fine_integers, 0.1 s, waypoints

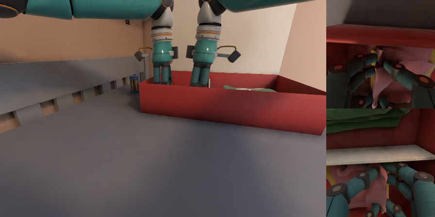R 595 -28 842, -1 9 -100, -99 15 2, 9, tips 0 -14 145, 12 13 146, -12 13 146. L 611 63 839, -3 -8 -100, 99 -15 -2, 9, tips 0 14 145, 12 -13 147, -12 -12 146. Base. Head 8 22. Camera 190 13 964, 92 13 -37, 14 -99 0
59511,-2816,84152,-20065,23447,1127,927,0,-1366,14518,1151,1263,14630,-1151,1279,14612,61102,6258,83941,23450,20231,-1170,900,0,1359,14541,1151,-1252,14670,-1152,-1250,14626,0,0,0,1380,3838

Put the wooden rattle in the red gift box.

59274,-2839,84153,-20300,23551,1546,1650,0,-1764,14568,1151,1570,14656,-1152,1679,14612,61057,6301,83924,23711,20308,-1566,1607,0,1726,14560,1151,-1652,14670,-1151,-1650,14626,-39,-14,-3,1444,3815
